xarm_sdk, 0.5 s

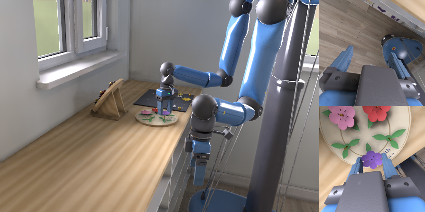R 420 -115 59, 0 0 -100, -79 -62 0, 51. L 330 487 92, 0 0 -100, 0 -100 0, 94. Base. Camera 478 1282 603, -2 -94 -35, -100 0 6
right.set_servo_cartesian([419.6, -115.3, 59.0, -179.9, -0.3, -51.8])
right.set_gripper_position(457)
left.set_servo_cartesian([329.5, 487.4, 92.2, -180.0, 0.0, 0.0])
left.set_gripper_position(850)
base.move(0.0, 0.0, 0.0)

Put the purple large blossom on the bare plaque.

right.set_servo_cartesian([420.1, -107.3, 58.4, -179.9, -0.3, -51.3])
right.set_gripper_position(422)
left.set_servo_cartesian([329.6, 487.1, 92.3, -180.0, 0.0, 0.0])
base.move(0.0, -0.2, 0.0)
